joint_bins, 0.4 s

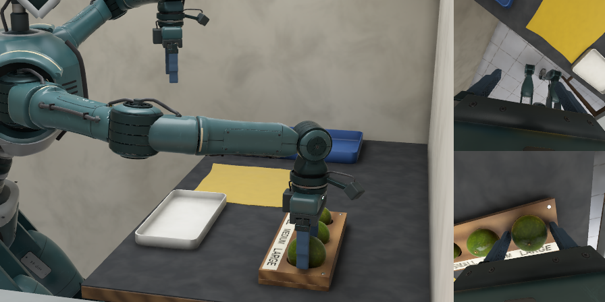R joints 88 52 -95 55 -87 84 -152, 558 -460 46, 1 1 -100, -42 -91 -1, 79. L joints 125 50 -98 115 118 -98 65, 368 195 256, 0 0 -100, 0 -100 0, 110. Torso joints 317. Base. Camera 226 -1685 606, 14 95 -28, 99 -15 0

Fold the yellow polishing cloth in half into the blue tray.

133 129 129 129 128 134 128 198 126 122 129 131 128 133 133 255 128 128 128 128
